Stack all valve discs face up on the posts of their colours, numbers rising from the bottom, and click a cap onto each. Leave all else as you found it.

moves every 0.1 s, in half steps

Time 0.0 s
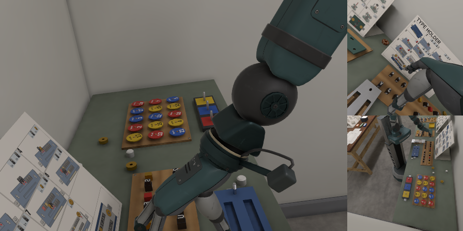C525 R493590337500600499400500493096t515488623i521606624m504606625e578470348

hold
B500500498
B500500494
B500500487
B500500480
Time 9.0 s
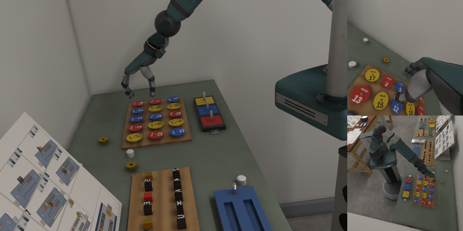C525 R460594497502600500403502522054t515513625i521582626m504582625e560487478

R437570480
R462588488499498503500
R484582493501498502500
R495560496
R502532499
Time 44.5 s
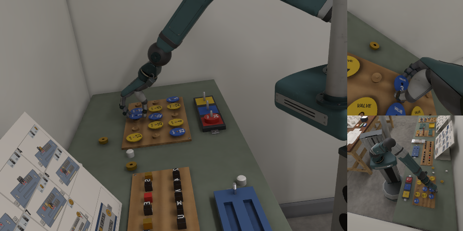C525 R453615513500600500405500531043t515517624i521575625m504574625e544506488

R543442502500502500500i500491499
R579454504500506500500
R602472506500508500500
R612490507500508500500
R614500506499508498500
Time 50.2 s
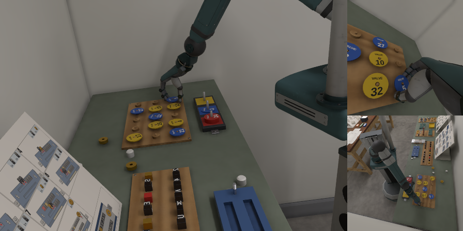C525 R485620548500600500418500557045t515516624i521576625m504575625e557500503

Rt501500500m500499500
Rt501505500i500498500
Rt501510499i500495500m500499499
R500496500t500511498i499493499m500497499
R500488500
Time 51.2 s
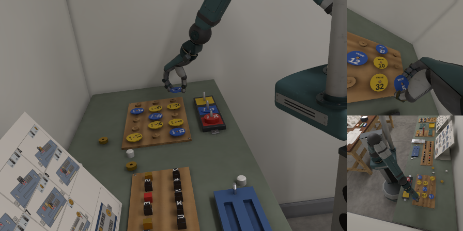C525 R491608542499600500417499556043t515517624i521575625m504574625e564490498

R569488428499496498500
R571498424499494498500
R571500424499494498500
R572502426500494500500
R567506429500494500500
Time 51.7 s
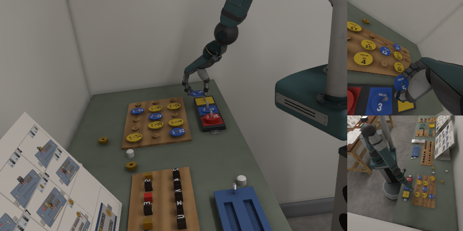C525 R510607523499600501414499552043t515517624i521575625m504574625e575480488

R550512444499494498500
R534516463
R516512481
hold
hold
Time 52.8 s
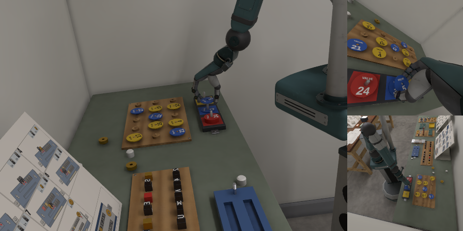C525 R516612516500600500413500550043t515517624i521575625m504574625e575480486

R500530500t501508499i500495499m501497499
R500530500t500503500i500498500m500499500
R500524500t500499500i500501500m500501500
R500514500t500497500i500503500m500503500
Rt500495500i500505500m500505500
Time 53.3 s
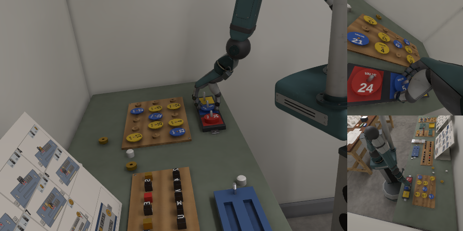C525 R515618516500600500413500550046t515515624i522577625m504575625e570483489

Rt500495500i500506500m500508500
Rt500498500m500507500
R500496500i499503500m500506500
R500474500i499501500
R493450500500498500500t501500500m500499500
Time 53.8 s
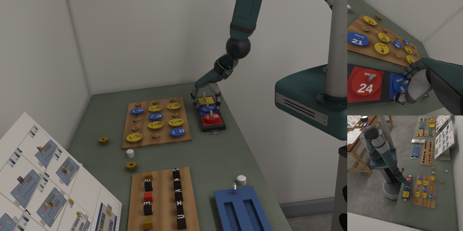C525 R515616516500600500413500550057t514511624i521583625m504585625e571482488

R463442497500494500500i500499500
R427452495500490500500m500497500
R399474495500488500500
R388490493500488500500
R387498491500488500500
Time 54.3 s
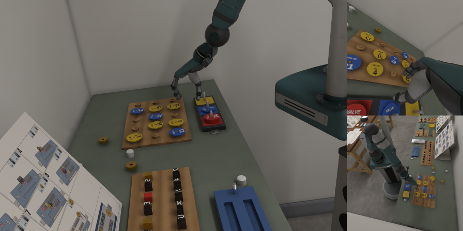C525 R496607516500600500409500542055t515511624i521582625m504582625e570482485

R386502489500488500500
R389514490501490502500
R396528490499492503500
R430546493
R466558495501498502500
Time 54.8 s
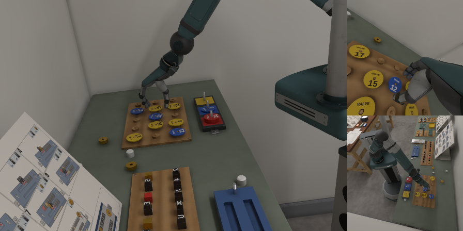C525 R470612514501600500406501535055t515511624i521582625m504582625e554494487

R492548498
R500528500501500502500
R502514499
R502510499
hold
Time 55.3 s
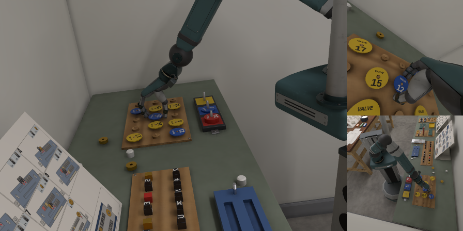C525 R469620514500600500406500534055t515511624i521582625m504582625e550499488

hold
hold
R500502500t500505500i500495500m500495500
hold
R501502502t500505500i500495500m500495500
Rt500504500i500495500m500495500
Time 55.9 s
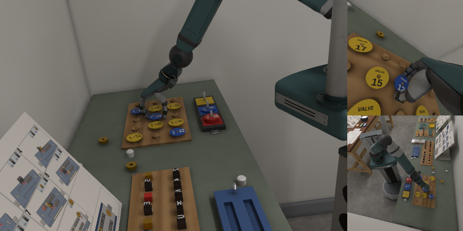C525 R469620514500600500406500535047t515515624i521577625m504577625e550499488

Rt500499500i500495500m500495500
Rt500501500i500499500m501500500
Rt500506499i500498499m500500499
Rt500511499i500496499m500499499
R500496500t500511499i500494499m500497499
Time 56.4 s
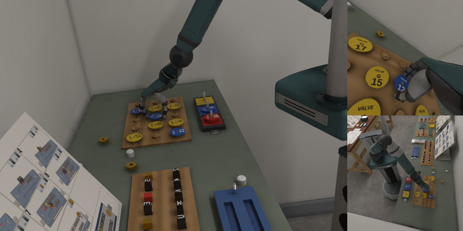C525 R470620514500600500406500535044t516517624i521576625m504576625e550499488

R500488500i500493499m500495499
R502466499i500492499
R509450499t500510498
R536444502500502500500
R569450505500506500500
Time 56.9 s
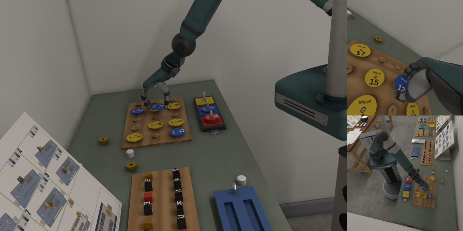C525 R474610514500600500407500536043t515517624i521575625m504575625e556493487

R593468507500508500500
R602488506499510498500
R605500507499510498500
R605502507499510498500
R606502509499512498500
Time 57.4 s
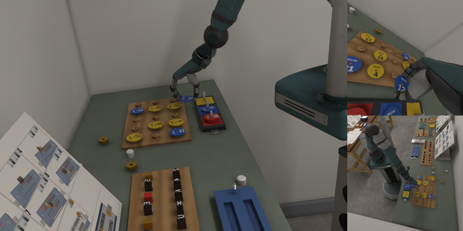C525 R501607515500600500410500544043t515517624i521575625m504575625e570482485

R601504509499512498500
R580510508500510500500
R552516506500506500500
R526512505
hold
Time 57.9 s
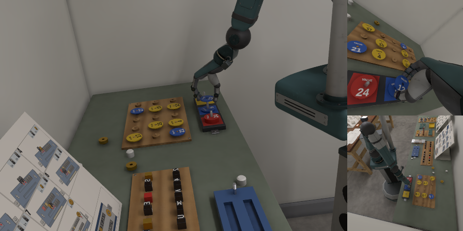C525 R515610516499600500413499550043t515517624i521575625m504575625e577479485

R502500503499500498500
R501500502
Rt501511499i499494499
hold
R499502498
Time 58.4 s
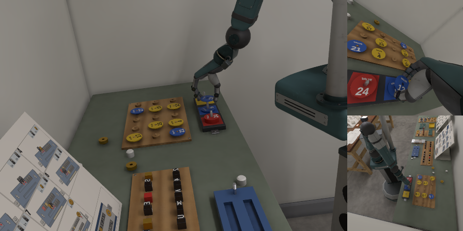C525 R516610516500600500413500550043t515517624i521575625m504575625e577479485

R499506498
R499510498
R500514500
R500524500
R500532500t501508499i500495500m500497500
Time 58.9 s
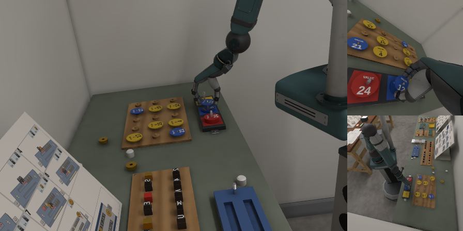C525 R515614516500600500413500550043t515517624i521575625m504575625e574480487

R500532500t500503500i500498500m500499500
R500524500t500499500i500501500m500501500
R500512500t500497500i500503500m500503500
Rt500495500i500505500m500505500
R502502499
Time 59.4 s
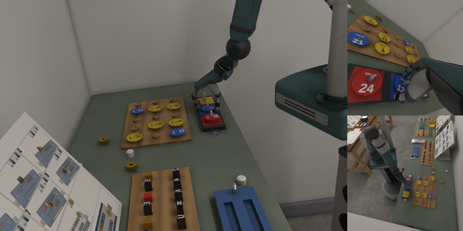C525 R515618516500600500413500550051t515513624i521579625m504579625e570483489

Rm500503500
R500496500i500502500m500502500
R498474501m500502500
R495450496500498500500
R480444470500490500500
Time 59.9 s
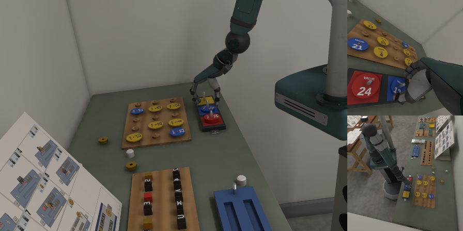C525 R515612515500600500413500549055t515511624i521581625m504582625e574480487

R459452443500482500500
R440472424500476500500
R434488414500474500500t500501500
R433498408500472500500
R432504406500474500500
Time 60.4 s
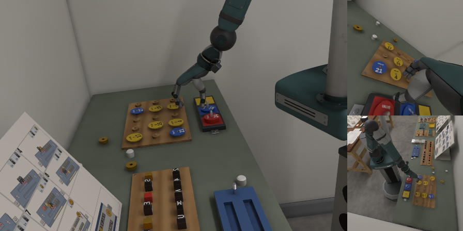C525 R499606496500600501404500528055t515512624i521581625m504582625e573479478

R433516408498476501500
R438528413498478501500
R458546439498486501500
R480558467498494501500
R494548487
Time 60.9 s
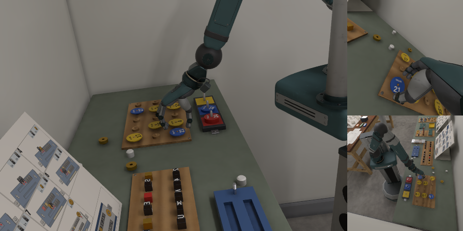C525 R488617481500600500401500515054t515512624i521581625m504582625e560486474

R500530496
R501516497
R501510497
R500504500
hold
hold
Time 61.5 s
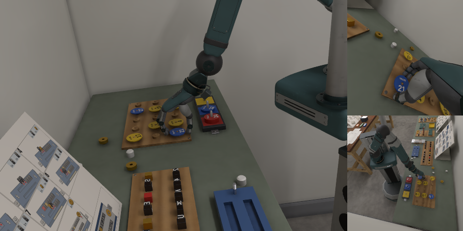C525 R488620481500600500401500515054t515512624i521581625m504582625e557489474

hold
R500502500t500505500i500495500m501495500
hold
Rt500505500i500495500m500495500
Rt500504500i500495500m500495500
Rt500499500i500499500m500495500
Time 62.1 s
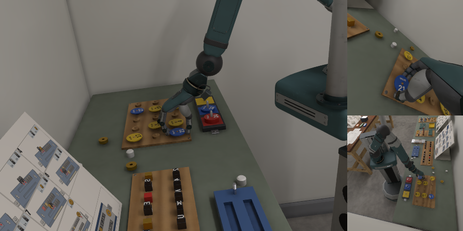C525 R488620481500600500401500515045t516516625i521577626m504576625e557489474

Ri500501500m500498500
Rt500505500i500497500m500501500
Rt500510498i500494499m500500499
R500496500t500513498i500493499m500498499
R501488502t501511498i500493499m500497499
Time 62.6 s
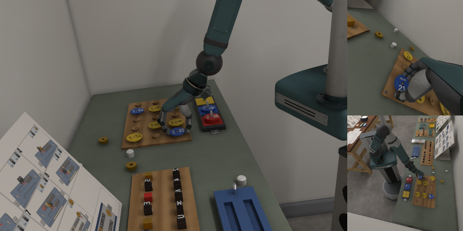C525 R488620481500600500401500515043t515518624i521576625m504575625e557489474

R501468502i500492499m500496500
R506452506
R521444527500506500500i499492499
R538450552500514500500
R552468571500520500500
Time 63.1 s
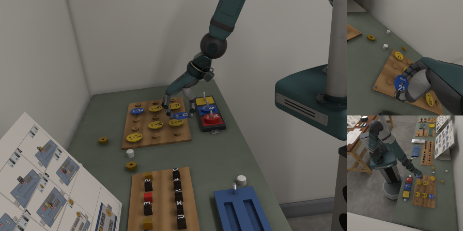C525 R494608488499600500402499522043t515517624i521576626m504575626e567482475

R560488580500522500500
R563498586502524499500
R563500588502524499500
R562502587502526499500
R561506582499526498500
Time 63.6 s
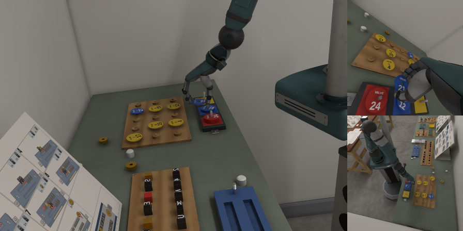C525 R509608508499600500409500542043t516517624i521576626m504575626e576478481

R549512566502520499500
R532516546502512499500
R518512526502506499500
R507504512
hold
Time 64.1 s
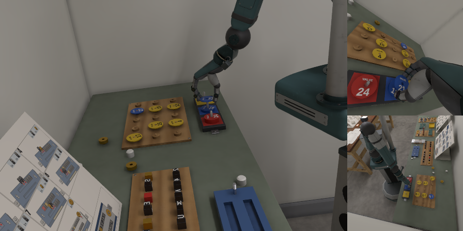C525 R515610516500600500413500550043t516517624i521576626m504575626e577479485

hold
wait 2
R501502502
R501504502
R500508500
R500514500
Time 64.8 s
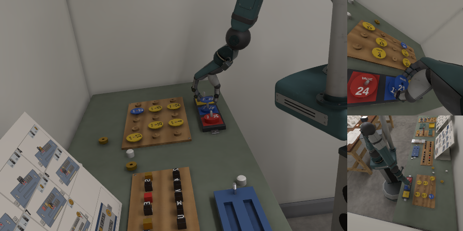C525 R516611516500600500413500550043t516517624i521576626m504575626e576479486

R500522500
R500530500t500508499i500494499m500497499
R502530499t500503500i500498500m500499500
R500522500t500499500i500501500m500501500
R500512500t500497500i500503500m500503500
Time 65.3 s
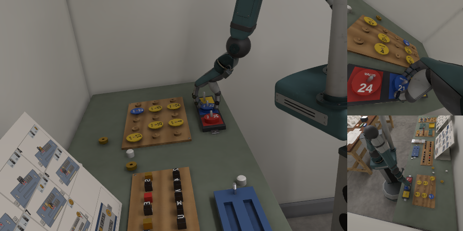C525 R516617516500600500413500550045t515516624i521577626m504575626e571483489

Rt500495500i500505500m500505500
Rt500495500i500505500m500507500
Rt500497500m500504500
R500494500t500499500i500501500
R500474500
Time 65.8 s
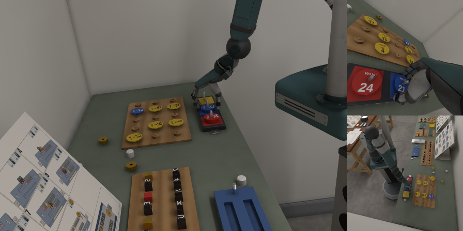C525 R516618516500600500413500550056t515511624i521582626m504582626e570483489

R494452501
R465446507500498500500
R432454515500496500500
R406474519500494500500
R397490520500494500500
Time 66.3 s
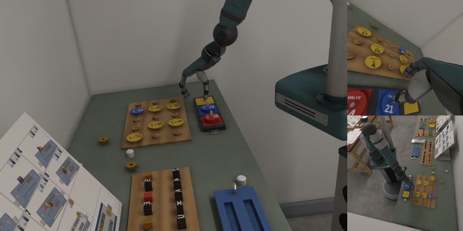C525 R503607519500600500412500547056t515511624i521582626m504582626e573480486

R396498521500494500500
R396500521500494500500
R395500519501494502500
R395500519501494502500
R394500522
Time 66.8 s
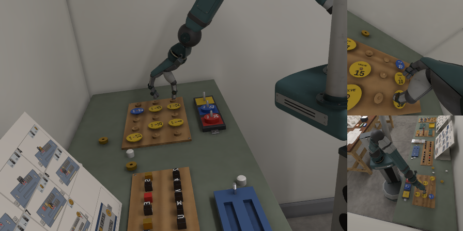C525 R476607525501600500409501542056t515511624i521582626m504582626e559491490

R396504521501496502500
R397516520501496502500
R406530519
R440546513
R473556505501500502500
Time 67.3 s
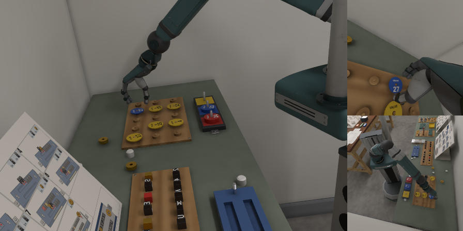C525 R452612530501600499408501540056t515511624i521582626m504582626e545507494

R493544500
R500528500
R502514499501500502500
R502510499
R500506500
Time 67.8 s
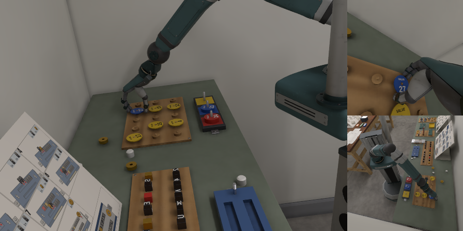C525 R452620530500600500408500539056t515511624i521582626m504582626e543512495

hold
hold
hold
Rt500506500i500495500m500495500
hold
Ri500495500m500494500
